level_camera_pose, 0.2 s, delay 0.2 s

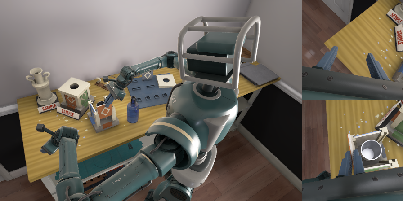R -170 786 746, -51 80 -32, -53 0 85, 6. L -373 787 488, -58 76 28, 44 0 90, 70. Base. Camera 968, 6 70 71, 100 -9 0
R458697437449580468447500585006 L407697372442576528544500590070 B500500500

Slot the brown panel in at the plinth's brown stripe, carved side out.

R458706436
